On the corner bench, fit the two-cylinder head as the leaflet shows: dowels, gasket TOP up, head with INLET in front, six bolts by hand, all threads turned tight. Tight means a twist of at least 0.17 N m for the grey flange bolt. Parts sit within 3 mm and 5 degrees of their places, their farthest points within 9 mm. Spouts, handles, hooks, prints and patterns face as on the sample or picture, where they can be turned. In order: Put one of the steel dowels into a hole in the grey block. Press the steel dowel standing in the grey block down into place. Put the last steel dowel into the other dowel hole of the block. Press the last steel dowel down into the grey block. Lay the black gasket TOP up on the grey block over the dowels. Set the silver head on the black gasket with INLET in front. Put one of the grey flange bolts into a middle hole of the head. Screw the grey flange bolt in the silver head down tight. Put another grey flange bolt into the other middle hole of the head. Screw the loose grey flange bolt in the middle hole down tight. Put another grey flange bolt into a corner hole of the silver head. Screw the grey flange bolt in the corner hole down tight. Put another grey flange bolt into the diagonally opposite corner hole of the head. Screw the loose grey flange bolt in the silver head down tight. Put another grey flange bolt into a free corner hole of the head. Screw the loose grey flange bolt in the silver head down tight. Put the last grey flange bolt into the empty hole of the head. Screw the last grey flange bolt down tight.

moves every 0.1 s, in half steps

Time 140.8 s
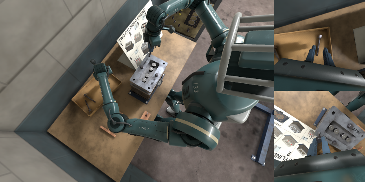C572 R517658361500600500528500404016e573619409 L441709341485596524587501550026e478655259

R502544499500482500500
R501544502499480498500
R501544502500482497500
R501538502502490499500
R503530500502496499500e502508503
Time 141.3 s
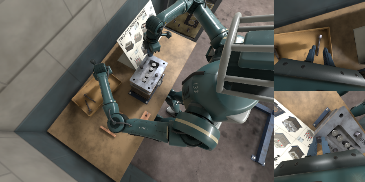C572 R517669361499600500541500409016e573625411 L440709341485596524587501550026e478655259

R503516500
hold
R504500502
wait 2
R503500500500516497500
R503498500500538497500
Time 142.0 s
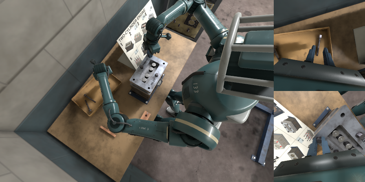C572 R517671361499600500537501407016e573625411 L440709341485596524587501550026e478655259

R502498499499570496500
R500498500499602496500
R502498499499616498500e500486497
R502498499499616498500
R502498499499616498500e503482498
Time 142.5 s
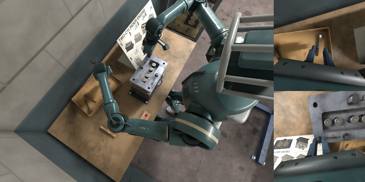C572 R517671361500600501450501414016e573623411 L440709341485596524587501550026e478655259

R500498497499618498500
R500498497499618498500
R500498497497616500500
R500498497497616500500e507482500
R500498497500618500500
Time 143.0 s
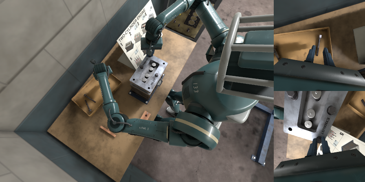C572 R517671361500600500400500508016e574618410 L441709341485596524587501550026e478655259

R499498498500618500500
R499498498500616500500
R499498498500616500500
R499498498500618500500e504480495
R499498498500618500500
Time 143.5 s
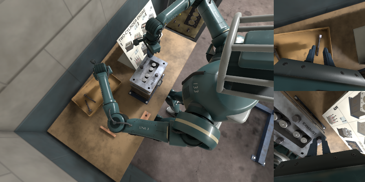C572 R517671361500600500463500593016e575614409 L441709341485596524587501550026e478655259

R499498498500618500500
R499498498500618500500e502478493
R499498498500618500500
R499498498499616498500
R499498498499616498500
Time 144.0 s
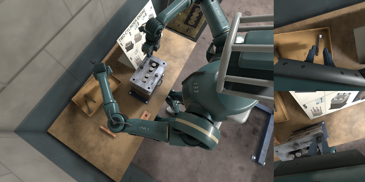C572 R517671361500600500568500573016e576609408 L441709341485596524587501550026e478655259

R499498498500616500500e503474490
R499498498500618500500
R499498498499618498500
R500498500499608498500
R500498500500568500500
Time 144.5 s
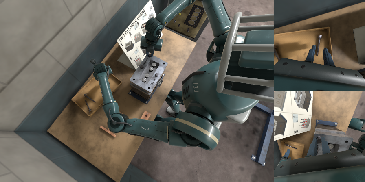C572 R517671361500600500596500473016e576603405 L441709341485596524587501550026e478654259

hold
hold
hold
R500498500500484500510
R500498500500464500500
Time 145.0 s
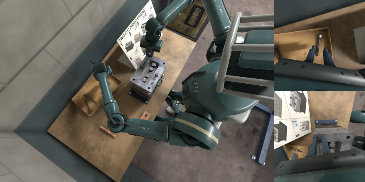C572 R517671361500600500595500468018e576603405 L441709341485596524587501550026e478654259

R500500500500430500500e498510504
R500502500500400500500
R500500500500386500500
R500500500500384500500
R500500500500384500500e498518507
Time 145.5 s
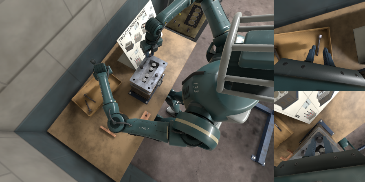C572 R517671361500600500584500555026e576608407 L441709341485596524587501550026e478654259

R500500500500384500500
R500500500500384500500
R500500500498382501500
R500500500498382501500e499516506
R501502502501384502500
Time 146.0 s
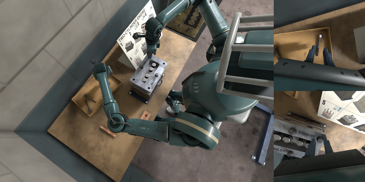C572 R517671361500600500498500600026e575613409 L441709341485596524587501550026e478655259

R500500500501384502500
R500500500500382500500
R500500500500384500500e498514504
R500500500500384500500
R500500500500384500500
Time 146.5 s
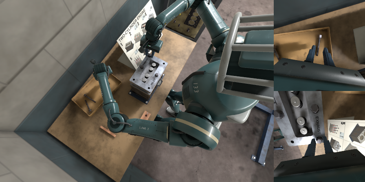C572 R517671361500600500405500532026e574618410 L441708341485596524587501550026e478654259

R500502500498384501500e500514503
R500500500498382501500
R500500500500382500500
R500500500500384500500
R500500500500384500500e498508501
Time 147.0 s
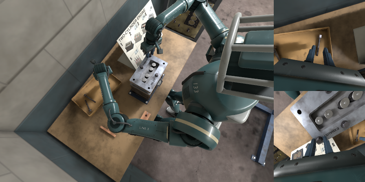C572 R517671361500600500429500429026e573623411 L441709341485596524587501550026e478655259

R500500500501384502500
R499500498501384502500
R500500500500384500500
R500500500500392500500
R500500500500432500500e501502502
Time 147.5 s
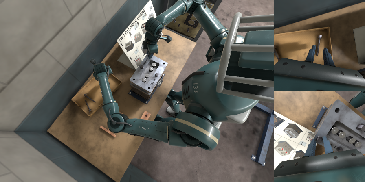C572 R517671361500600500530500405026e572626411 L441709341485596524587501550026e478655259

hold
hold
hold
R500500500500516500474
R500500500500536500500
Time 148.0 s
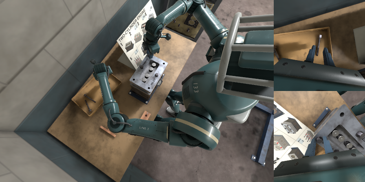C572 R517671361500600500538500408026e572625411 L441709341485596524587501550026e478655259

R500500500500570500500
R500500500500602500500
R502500499500614500500e504484499
R502500499499616498500
R502500499499616498500
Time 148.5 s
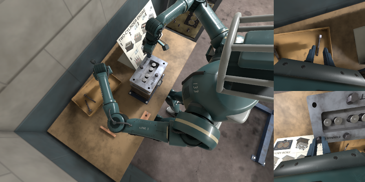C572 R517671361500600500448500415017e573623411 L441709341485596524587501550026e478655259

R500500497500616500500
R500500497499618498500e504484499
R500500497499618498500
R500500497500616500500
R500500497500616500500
